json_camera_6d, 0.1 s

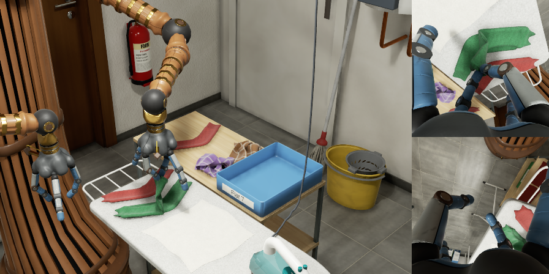R -492 195 1923, 3 86 52, 96 -16 21, 46, tips 0 -33 179, 146 0 158, 0 33 179, -146 0 157. L -159 128 1973, 2 85 52, -64 41 -65, 0, tips 0 13 178, 115 0 177, -1 -6 178, -120 0 176. Base. Camera 2124, -2 -86 -52
{"right": {"position": [-0.492, 0.195, 1.923], "rotation": [-0.265, -0.493, 0.829, 0.964, -0.158, 0.214], "gripper": 0.046, "thumb": [0.000, -0.033, 0.179], "index": [0.146, 0.000, 0.158], "middle": [0.000, 0.033, 0.179], "ring": [-0.146, 0.000, 0.157]}, "left": {"position": [-0.159, 0.128, 1.973], "rotation": [0.767, 0.320, -0.556, -0.641, 0.411, -0.648], "gripper": 0.000, "thumb": [0.000, 0.013, 0.178], "index": [0.115, 0.000, 0.177], "middle": [-0.001, -0.006, 0.178], "ring": [-0.120, 0.000, 0.176]}, "base": [0.000, 0.000, 0.000]}

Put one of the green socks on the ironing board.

{"right": {"position": [-0.492, 0.195, 1.923], "rotation": [-0.265, -0.493, 0.829, 0.964, -0.158, 0.214], "gripper": 0.045, "thumb": [0.000, -0.033, 0.179], "index": [0.146, 0.000, 0.157], "middle": [0.000, 0.033, 0.179], "ring": [-0.146, 0.000, 0.157]}, "left": {"position": [-0.147, 0.134, 1.993], "rotation": [0.799, 0.300, -0.521, -0.601, 0.427, -0.675], "gripper": 0.000, "thumb": [0.000, -0.012, 0.163], "index": [0.116, 0.000, 0.177], "middle": [0.000, 0.028, 0.152], "ring": [-0.120, 0.000, 0.176]}, "base": [0.000, 0.000, 0.000]}
